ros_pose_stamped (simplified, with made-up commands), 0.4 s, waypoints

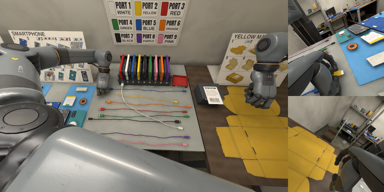R 485 -346 166, 3 -8 -100, -98 -21 -1, 13, tips 17 26 108, 26 67 109, 6 44 75, -13 40 67. L 407 404 -1, -12 19 -97, 91 40 -3, 3, tips 18 -31 107, 25 -59 109, 6 -44 67, -13 -40 59. Base. Head 18 58. Camera 116 21 572, 51 17 -84, 31 -95 0
right_pose: {position: {x: 0.4846, y: -0.3456, z: 0.1657}, orientation: {x: 0.776, y: -0.629, z: 0.038, w: 0.024}}
right_gripper: {position: 0.0129}
right_thumb: {thumb_x: 0.0174, thumb_y: 0.0260, thumb_z: 0.1076}
right_index: {index_x: 0.0258, index_y: 0.0668, index_z: 0.1093}
right_middle: {middle_x: 0.0056, middle_y: 0.0440, middle_z: 0.0751}
right_ring: {ring_x: -0.0131, ring_y: 0.0402, ring_z: 0.0669}
left_pose: {position: {x: 0.4066, y: 0.4038, z: -0.0013}, orientation: {x: -0.545, y: -0.831, z: -0.047, w: 0.102}}
left_gripper: {position: 0.0034}
left_thumb: {thumb_x: 0.0176, thumb_y: -0.0315, thumb_z: 0.1068}
left_index: {index_x: 0.0250, index_y: -0.0586, index_z: 0.1086}
left_middle: {middle_x: 0.0056, middle_y: -0.0442, middle_z: 0.0672}
left_ring: {ring_x: -0.0133, ring_y: -0.0404, ring_z: 0.0590}
base: {forward: 0.0000, left: 0.0000, turn_left: 0.000}
head: {pan: 0.318, tilt: 1.005}

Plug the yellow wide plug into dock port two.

right_pose: {position: {x: 0.4851, y: -0.3457, z: 0.1655}, orientation: {x: 0.776, y: -0.629, z: 0.038, w: 0.024}}
right_gripper: {position: 0.0130}
right_thumb: {thumb_x: 0.0173, thumb_y: 0.0254, thumb_z: 0.1078}
right_index: {index_x: 0.0261, index_y: 0.0665, index_z: 0.1092}
right_middle: {middle_x: 0.0056, middle_y: 0.0436, middle_z: 0.0745}
right_ring: {ring_x: -0.0130, ring_y: 0.0402, ring_z: 0.0665}
left_pose: {position: {x: 0.4058, y: 0.4002, z: 0.0225}, orientation: {x: -0.571, y: -0.813, z: -0.050, w: 0.100}}
left_gripper: {position: 0.0000}
left_thumb: {thumb_x: 0.0195, thumb_y: -0.0462, thumb_z: 0.1005}
left_index: {index_x: 0.0240, index_y: -0.0444, index_z: 0.1002}
left_middle: {middle_x: 0.0056, middle_y: -0.0447, middle_z: 0.0633}
left_ring: {ring_x: -0.0133, ring_y: -0.0419, ring_z: 0.0565}
base: {forward: 0.0003, left: 0.0000, turn_left: -0.001}
head: {pan: 0.319, tilt: 1.005}
